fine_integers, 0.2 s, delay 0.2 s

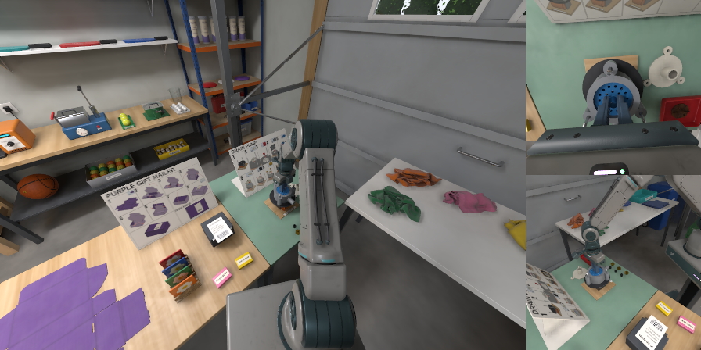R 615 -89 131, 0 -1 -100, 48 -88 0, 12. Base. Camera 5 135 822, 72 -13 -68, -18 -98 0
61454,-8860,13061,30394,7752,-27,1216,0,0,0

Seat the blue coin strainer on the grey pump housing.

61366,-8833,13124,30390,7752,-19,3016,-3,0,1
